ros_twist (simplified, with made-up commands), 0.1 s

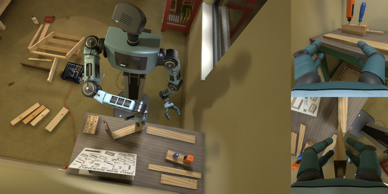R 408 108 348, 0 1 -100, -87 -49 0, 30, tips 18 -23 131, 19 23 131, -19 23 131, -19 -23 131. L 235 405 47, 87 50 -2, 49 -87 -2, 84, tips 19 50 131, 19 -51 131, -19 -50 131, -19 50 131. Base. Camera 725 114 1441, -41 1 -91, -15 99 8

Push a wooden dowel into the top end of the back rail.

right_twist: {linear: {x: -0.002, y: -0.003, z: -0.070}, angular: {x: 0.00, y: 0.00, z: 0.00}}
right_gripper: {position: 0.031}
right_thumb: {thumb_x: 0.000, thumb_y: 0.000, thumb_z: 0.000}
right_index: {index_x: 0.000, index_y: 0.000, index_z: 0.000}
right_middle: {middle_x: 0.000, middle_y: 0.000, middle_z: 0.000}
right_ring: {ring_x: 0.000, ring_y: 0.000, ring_z: 0.000}
left_twist: {linear: {x: 0.000, y: 0.000, z: 0.000}, angular: {x: 0.00, y: 0.00, z: 0.00}}
left_gripper: {position: 0.084}
left_thumb: {thumb_x: 0.000, thumb_y: 0.000, thumb_z: 0.000}
left_index: {index_x: 0.000, index_y: 0.000, index_z: 0.000}
left_middle: {middle_x: 0.000, middle_y: 0.000, middle_z: 0.000}
left_ring: {ring_x: 0.000, ring_y: 0.000, ring_z: 0.000}
cmd_vel: {linear: {x: 0.000, y: 0.000}, angular: {z: 0.00}}
